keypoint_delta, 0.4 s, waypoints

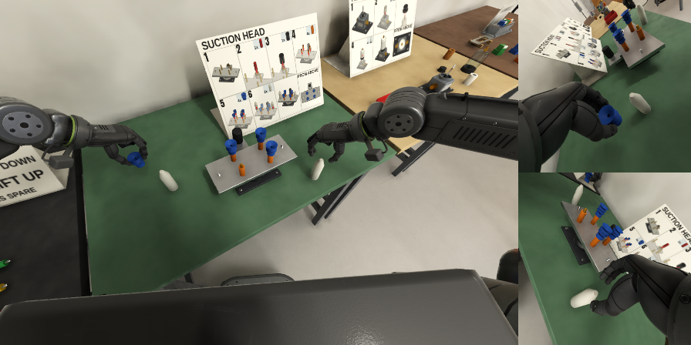R 169 407 320, 0 100 0, -85 0 53, 38, tips 13 14 104, 20 65 105, 5 65 105, -9 34 55, -18 33 50. L -313 391 300, 0 100 1, -71 0 -70, 20, tips 13 -20 104, 20 -55 106, 5 -50 105, -9 -34 49, -18 -34 44. Base. Camera 511, 0 84 55, 100 0 0

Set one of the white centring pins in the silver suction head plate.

R500500500496501502504501497t500500500i500500500m500500500r500500500l501500499 L609468495510501513492500489t502482495i498510497m500508496r500499499l500500499 B500500500
